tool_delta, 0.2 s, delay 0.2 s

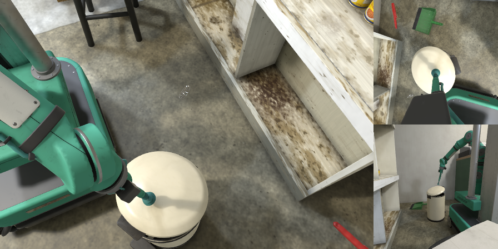R -89 702 136, 21 98 0, -70 15 -70, 40. Camera 1173, 0 90 43, 100 0 0

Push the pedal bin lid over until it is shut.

R495534556499501500500
